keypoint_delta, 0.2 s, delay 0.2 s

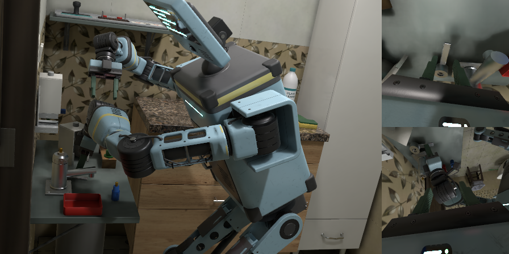R -240 404 1531, 15 75 -64, 96 3 27, 62. L -282 636 1423, -26 97 -2, 8 0 -100, 36. Base. Camera 1441, 4 30 95, 99 -14 0

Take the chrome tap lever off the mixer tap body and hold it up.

L501526504501500499499500499
